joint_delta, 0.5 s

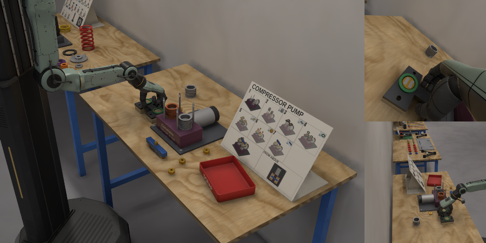R joints -53 -10 94 -1 -47 1, 323 353 35, 0 0 -100, 61 79 0, 43, tips 20 25 148, 30 87 150, 8 87 149, -14 49 72. Torso joints 829. Base. Camera 1029 -1315 1103, -27 80 -54, 95 31 -1

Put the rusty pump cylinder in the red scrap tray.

R482487601455410574522t500488500i500512500m500512500r500499506 B500500500
